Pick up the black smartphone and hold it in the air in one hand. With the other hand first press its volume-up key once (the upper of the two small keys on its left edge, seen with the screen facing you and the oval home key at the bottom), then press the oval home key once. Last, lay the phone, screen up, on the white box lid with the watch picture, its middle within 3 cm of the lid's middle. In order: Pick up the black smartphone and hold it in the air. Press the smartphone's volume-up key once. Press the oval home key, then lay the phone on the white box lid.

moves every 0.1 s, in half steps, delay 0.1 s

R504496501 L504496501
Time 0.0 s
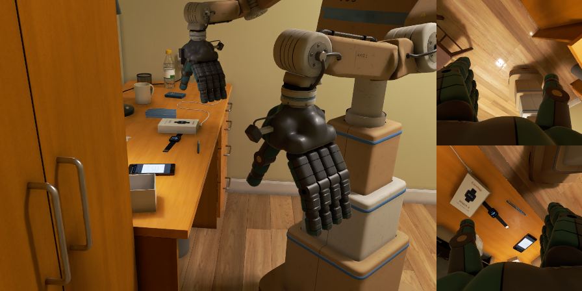C522 R483592615500600500563500422157t500404681i543593684m514593684r486593684l457593684e537522679 L535592422500600500438500578156t500597680i543407683m514407683r486407683l457407683e605532468

R501498494500492500500t500506500i500494500m500494500r500494500l500494500
R498502486500482500500t500511500i500489500m500489500r500489500l500489500
R494506473498468502500t500511500i500489500m500489500r500489500l500489500
R487510462498452502500t500510499i500489500m500489500r500489500l500489500
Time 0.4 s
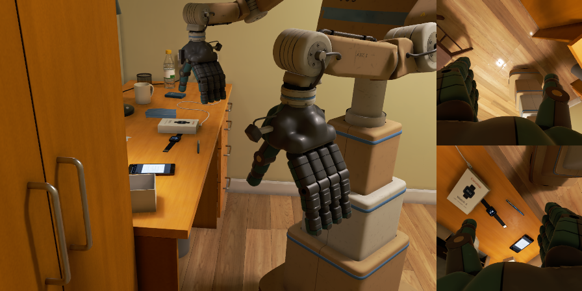C522 R482594612500600499573500432145t500413681i543583684m514583684r486583684l457583684e537527676 L535592422500600500438500578156t500597680i543407683m514407683r486407683l457407683e605531467

R480512453498442502500t500509499i500489500m500489500r500489500l500489500
R477510446500434502500t500509499i500490499m500490499r500490499l500490499
R476510442500430502500t500510499i500490499m500490499r500490499l500490499
R476510440500430502500t500510500i500489500m500489500r500489500l500489500
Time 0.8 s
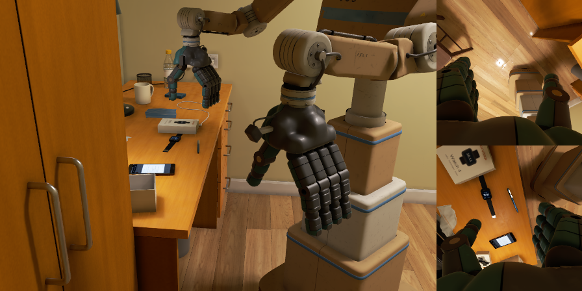C522 R477597601500600498596500473121t500424681i543570683m514570683r486570683l457570683e535539662 L535592421500600500438500578156t500597680i543407683m514407683r486407683l457407683e605532468

R478512440500430502500t500511500i500488500m500488500r500488500l500488500
R482512441499430504500t500511500i500488500m500488500r500488500l500488500
R482512441499430504500t500511500i500488500m500488500r500488500l500488500
R484512443499430504500t500511500i500488500m500488500r500488500l500488500
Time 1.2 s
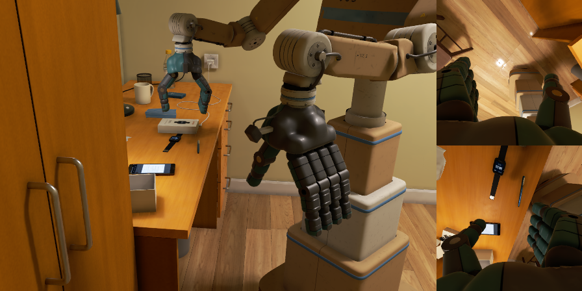C522 R472600588500600498597501526095t500435681i543556684m514556684r486556684l457556684e532548646 L535593421500600500438500578156t500597680i543407683m514407683r486407683l457407683e605532468

R484514441499430504500t500511500i500488500m500488500r500488500l500488500
R484516439499430504500t500511500i500495500m500495500r500495500l500495500
R484516439499430504500t500511500i500495500m500495500r500495500l500495500
R484516441501430504500t500506500i500499500m500499500r500499500l500499500
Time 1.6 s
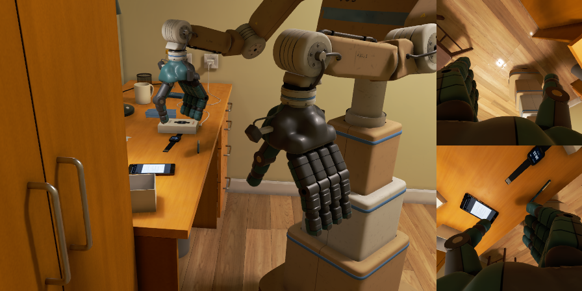C522 R467604575499600498570502571074t500446681i543546684m514546684r486546684l457546684e531552630 L535593421500600500438500578156t500597680i543407683m514407683r486407683l457407683e605532468

R482516441501430504500t500506499i500495499m500495499r500495499l500495499
R478514438501430504500t500502500i500497500m500497500r500497500l500497500
R478508442502434502500t500505500
R479502447502442500500t500507499i500498500m500498500r500498500l500498500
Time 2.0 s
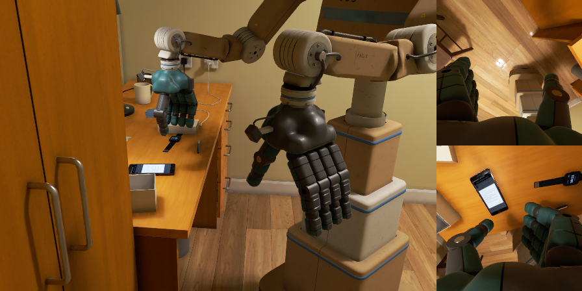C522 R462608562499600499526501597066t500451680i543543683m514543683r486543683l457543683e528552615 L535593421500600500438500578156t500597680i543407683m514407683r486407683l457407683e605532468

R480498455502452498500t500516497i500494499m500494499r500494499l500494499
R483494465502462498500t500501500i500499500m500499500r500499500l500499500
R489492474500474498500t500498500i500502500m500502500r500502500l500502500
R494492483500482500500t500496501
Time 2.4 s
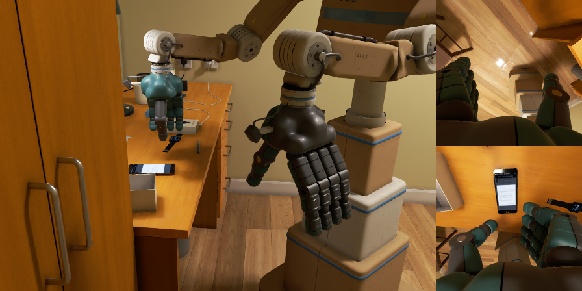C522 R458608554501600501496499600058t500457680i543540683m514540683r486540683l457540683e524548605 L535593421500600500438500578156t500597680i543407683m514407683r486407683l457407683e605532468

R497492492500490500500
hold
hold
hold
Rt500499500
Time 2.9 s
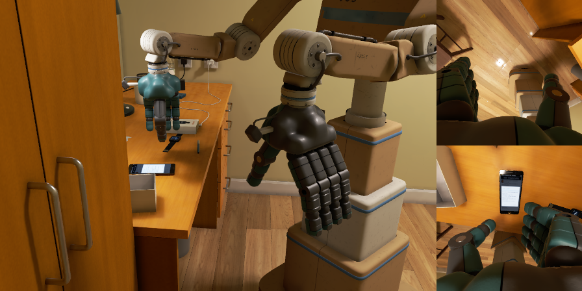C522 R457608553501600501492499600062t500455680i543542683m514542683r486542683l457542683e523547604 L535593421500600500438500578156t500597680i543407683m514407683r486407683l457407683e605532468

hold
hold
R506492501
hold
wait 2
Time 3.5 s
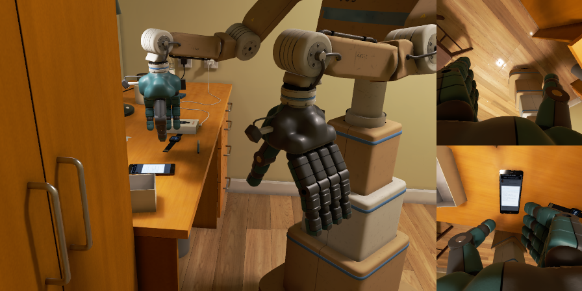C522 R458607553501600501492499600062t500455680i543542683m514542683r486542683l457542683e523547604 L535592421500600500438500578156t500597680i543407683m514407683r486407683l457407683e605532468

R502498500 L504500503
R502508500e494506487 L504510503e488498496
R504522501e494522487 L504524503e490514497
R506538501e496534487 L506538501e490528497
R504548501e496538485 L504548501e490530497
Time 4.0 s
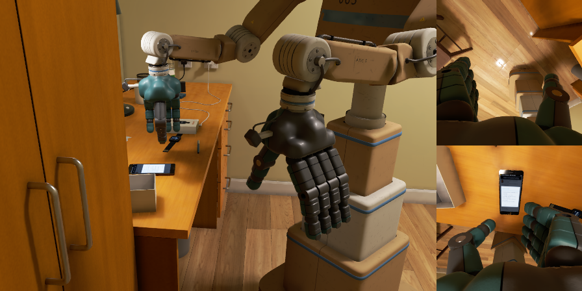C522 R458612553501600501492499600062t500455680i543542683m514542683r486542683l457542683e523552604 L535597422500600500438500578156t500597680i543407683m514407683r486407683l457407683e605537468

R504550501e496538485 L504550501e488530496
R502542500e496536487 L504542503e488530496
R502536500e494536487 L504538503e490530497
R504536501e493536489 L506538501e490530497
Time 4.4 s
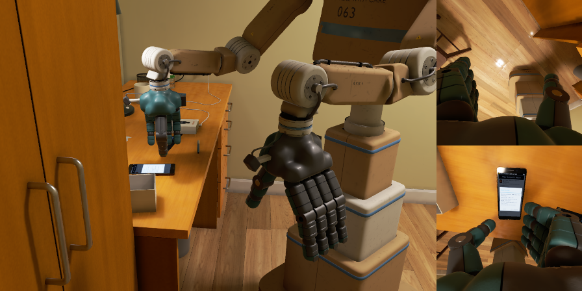C522 R458623553502600501492499600062t500455680i543542683m514542683r486542683l457542683e523562604 L535608422500600500438500578156t500597680i543407683m514407683r486407683l457407683e605547468

R504536501e494536487 L504536501e491528495
R502536500e494536487 L504534501e489528494
R502532500e493536489 L504532501e489530494
R502520500e491532491 L504522501e491526495
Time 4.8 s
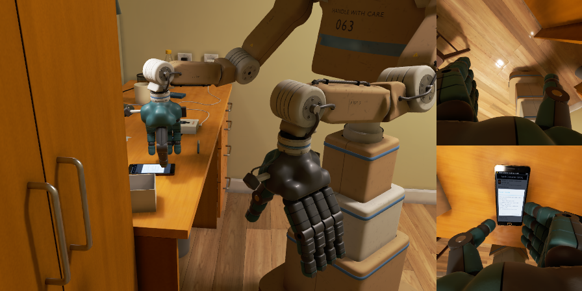C522 R458631553501600501492499600062t500455680i543542683m514542683r486542683l457542683e523571604 L535616422500600500438500578156t500597680i543407683m514407683r486407683l457407683e605556468

R504506501 L504508503
hold
hold
hold
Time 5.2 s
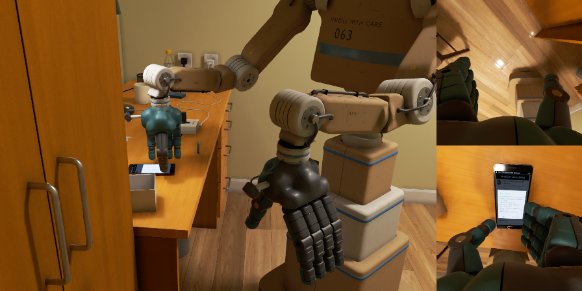C522 R458633553501600501492499600062t500455680i543542683m514542683r486542683l457542683e523574604 L535618422500600500438500578156t500597680i543407683m514407683r486407683l457407683e605559468

R502498500
R502498500
R504500503
R506504503502500502500
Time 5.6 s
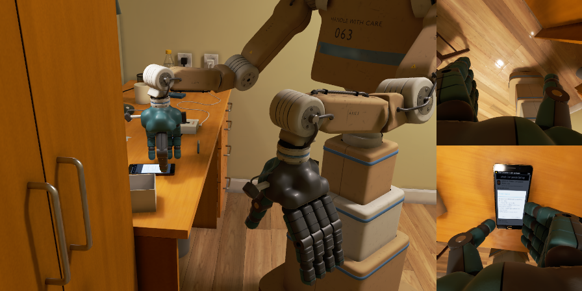C522 R458634553501600501492499600062t500455680i543542683m514542683r486542683l457542683e523574604 L535619422500600500438500578156t500597680i543407683m514407683r486407683l457407683e605559468

R506506503
R506506503
R505506505
R506506503
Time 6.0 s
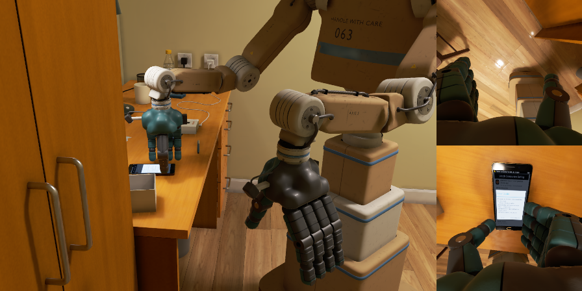C522 R458636553501600502492498600062t500455680i543542683m514542683r486542683l457542683e524575604 L535619422500600500438500578156t500597680i543407683m514407683r486407683l457407683e605559468

R504506503
R504506501
R504506501
R504506501
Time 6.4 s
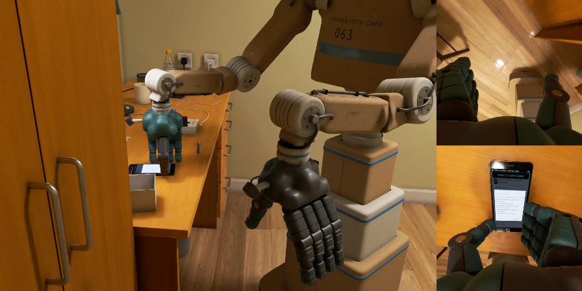C522 R458638554500600502492498600062t500455680i543542683m514542683r486542683l457542683e524575604 L535619422500600500438500578156t500597680i543407683m514407683r486407683l457407683e605559468

R504494501
hold
hold
hold
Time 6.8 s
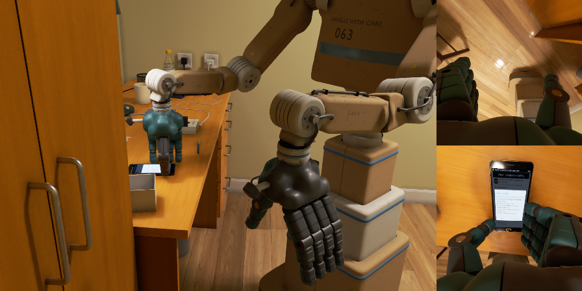C522 R459637554500600502492498600062t500455680i543542683m514542683r486542683l457542683e524575604 L535619422500600500438500578156t500597680i543407683m514407683r486407683l457407683e605559468

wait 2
Rt500505500i500496500m500496500r500496500l500496500
R502500502
Ri500496500m500496500r500496500l500496500
R504502501t500505500i500496500m500496500r500496500l500496500
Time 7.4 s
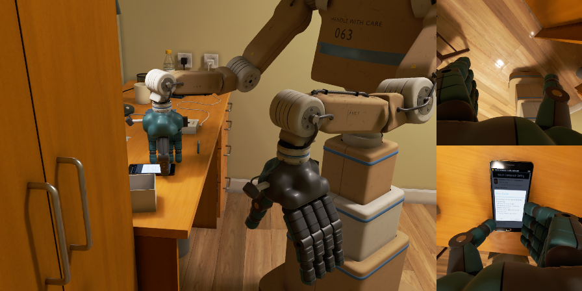C522 R458637554500600502492498600058t500457680i543540683m514540683r486540683l457540683e524575604 L535619422500600500438500578156t500597680i543407683m514407683r486407683l457407683e605559468

R504502501i500496500m500496500r500496500l500496500
Rt500505500i500496500m500496500r500496500l500496500
Ri500501500m500496500r500496500l500496500
Rt500505500i500501500m500495500r500495500l500495500
R504500501
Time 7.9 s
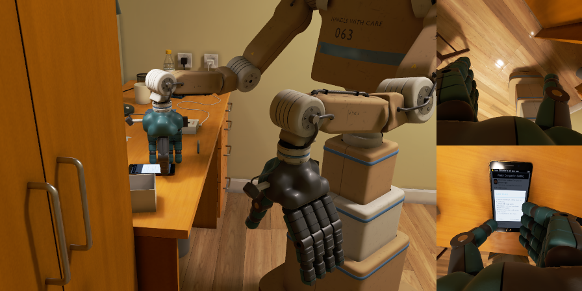C522 R458637554500600502492498600051t500460680i543537684m514536684r486536684l457536684e524575604 L535619422500600500438500578156t500597680i543407683m514407683r486407683l457407683e605559468

Rt500505500
Rt500505500m500495500r500495500l500495500
hold
Rt500505500m500495500r500495500l500495500
Rt500500501m500494500r500494500l500494500
R506500501t500499500
hold
Rt500501499m500494499r500494499l500494499
Rt500501500m500494500r500494500l500494500
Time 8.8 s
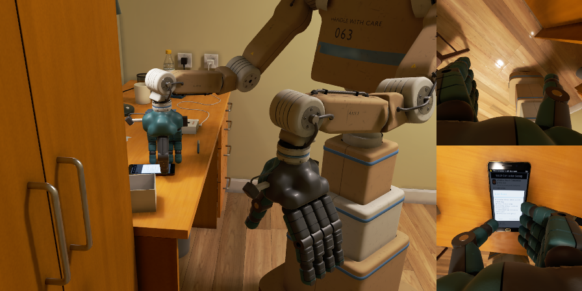C522 R458637554500600502492498600048t500461680i543534684m514534684r486534684l457534684e524575604 L535619422500600500438500578156t500597680i543407683m514407683r486407683l457407683e605559468

hold
Rt500501500
Rm500493499r500493499l500493499
hold
Rt500501500
Rm500498499
R504500499
hold
Rt500504499i500497499m500497499r500497499l500497499
Rt500515496i500493498m500493498r500493498l500493498
Rt500524493i500489497m500489497r500489497l500489497
Rt500528492i500487497m500487497r500487497l500487497
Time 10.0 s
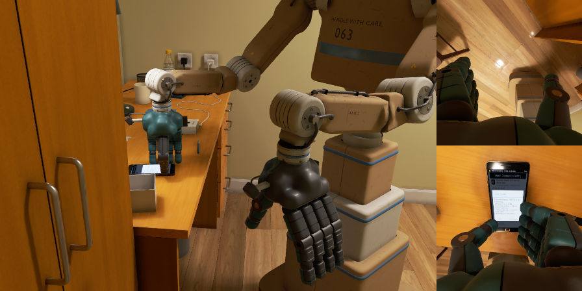C522 R458637554500600502492498600047t500461680i543533684m514533684r486533684l457533684e524575604 L535619422500600500438500578156t500597680i543407683m514407683r486407683l457407683e605559468

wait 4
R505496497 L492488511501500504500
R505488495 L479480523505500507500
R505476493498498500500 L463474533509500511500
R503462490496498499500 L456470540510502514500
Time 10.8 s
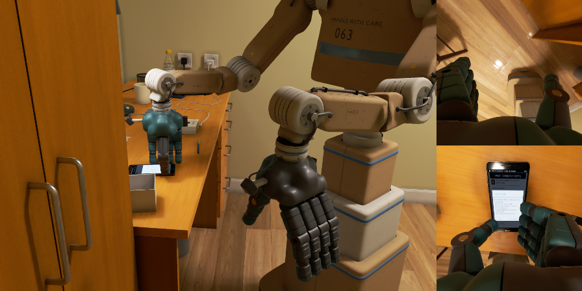C522 R459636553501600502492498600047t500461680i543533684m514533684r486533684l457533684e524575604 L531617425497600502438496578156t500597680i543407683m514407683r486407683l457407683e604558468

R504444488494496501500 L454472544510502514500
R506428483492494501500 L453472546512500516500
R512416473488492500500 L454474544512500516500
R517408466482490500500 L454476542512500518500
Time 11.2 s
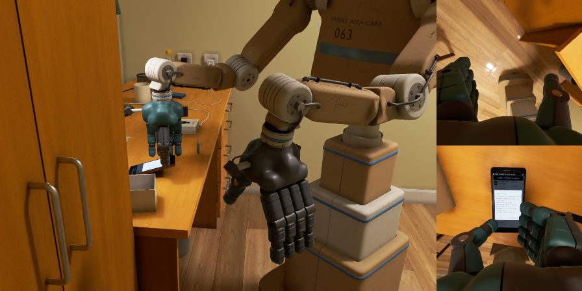C522 R459624550500600496489504599047t500461680i543533684m514533684r486533684l457533684e522573606 L520611434487599510439484578156t500597680i543407683m514407683r486407683l457407683e601557470

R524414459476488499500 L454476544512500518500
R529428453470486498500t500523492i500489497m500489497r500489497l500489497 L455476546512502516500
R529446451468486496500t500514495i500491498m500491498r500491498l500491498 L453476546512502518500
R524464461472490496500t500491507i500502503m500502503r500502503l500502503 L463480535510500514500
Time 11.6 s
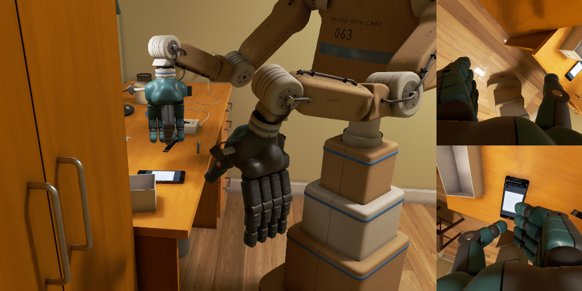C522 R464608541502598478479522595008t500486673i543519681m514519681r486519681l457519681e519571610 L509607444475595519443470576156t500597680i543407683m514407683r486407683l457407683e598556472

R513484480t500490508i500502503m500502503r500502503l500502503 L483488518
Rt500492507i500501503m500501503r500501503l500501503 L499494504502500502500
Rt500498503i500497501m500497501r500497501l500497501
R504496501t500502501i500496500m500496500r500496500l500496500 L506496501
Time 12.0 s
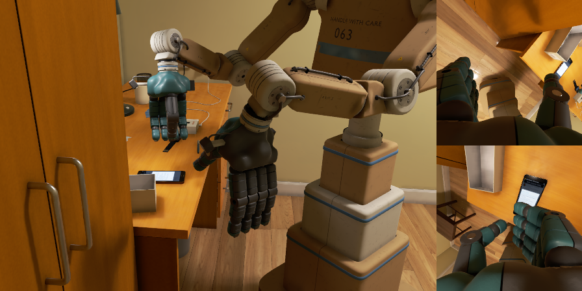C522 R466605536504595470477531592014t500480680i543519683m514519683r486519683l457519683e519571611 L505605447471593522444465575156t500597680i543407683m514407683r486407683l457407683e597555472

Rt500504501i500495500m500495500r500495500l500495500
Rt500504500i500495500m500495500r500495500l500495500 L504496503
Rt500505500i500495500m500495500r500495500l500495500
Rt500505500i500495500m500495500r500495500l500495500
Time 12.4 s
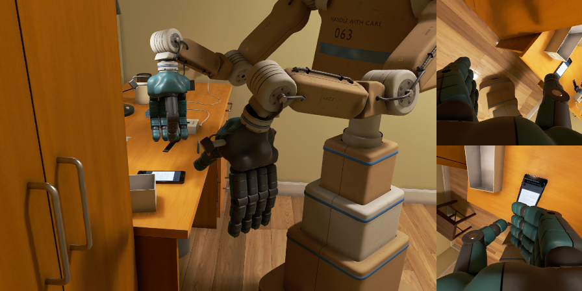C522 R466605536504595469477531592005t500483680i543514684m514514684r486514684l457514684e519571612 L505605447471593522444465575156t500597680i543407683m514407683r486407683l457407683e597555473

Rt500498500i500502500m500502500r500502500l500502500
R504504501506504501500t500491500i500509500m500509500r500509500l500509500
R506516503514508500500t500485500i500515500m500515500r500515500l500515500
R507530505520512501500t500482500i500516500m500516500r500516500l500516500
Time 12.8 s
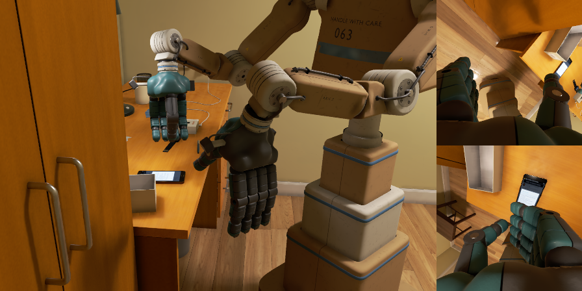C522 R466606537504596472479528594011t500481680i543517684m514517684r486517684l457517684e520572609 L505605447471593522444465575156t500597680i543407683m514407683r486407683l457407683e597555473

R509536507524514501500t500481500i500517500m500517500r500517500l500517500
R509536507526516500500t500481500i500518500m500518500r500518500l500518500
R509530507524514501500
R507524505520512501500
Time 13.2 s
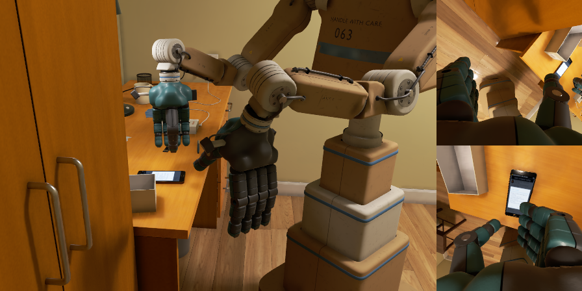C522 R467615538502599489489511599051t500461681i543538684m514538684r486538684l457538684e524574600 L505605447471593522444465575156t500597680i543407683m514407683r486407683l457407683e597555473

R507520505516510500500
R506514503512508502500
R505510505510506501500
hold
